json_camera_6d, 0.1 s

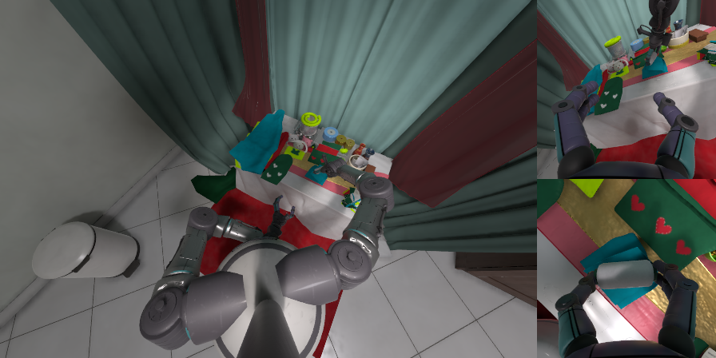R 260 -46 893, -9 0 100, 92 -37 8, 56, tips 0 -35 96, 8 32 97, -8 32 97. L 71 94 695, 41 -70 59, 76 62 21, 57, tips 0 34 96, 8 -34 96, -8 -34 97. Camera 823, 0 -47 -88
{"right": {"position": [0.260, -0.046, 0.893], "rotation": [-0.372, -0.928, -0.036, 0.924, -0.373, 0.084], "gripper": 0.056, "thumb": [0.000, -0.035, 0.096], "index": [0.008, 0.032, 0.097], "middle": [-0.008, 0.032, 0.097]}, "left": {"position": [0.071, 0.094, 0.695], "rotation": [0.505, -0.361, -0.784, 0.760, 0.617, 0.205], "gripper": 0.057, "thumb": [0.000, 0.034, 0.096], "index": [0.008, -0.034, 0.096], "middle": [-0.008, -0.034, 0.097]}}

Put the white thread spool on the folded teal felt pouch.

{"right": {"position": [0.254, -0.045, 0.909], "rotation": [-0.372, -0.928, -0.037, 0.924, -0.373, 0.083], "gripper": 0.041, "thumb": [0.000, -0.012, 0.093], "index": [0.008, 0.014, 0.095], "middle": [-0.008, 0.014, 0.095]}, "left": {"position": [0.071, 0.094, 0.695], "rotation": [0.505, -0.361, -0.784, 0.760, 0.617, 0.205], "gripper": 0.056, "thumb": [0.000, 0.034, 0.096], "index": [0.008, -0.034, 0.096], "middle": [-0.008, -0.033, 0.097]}}
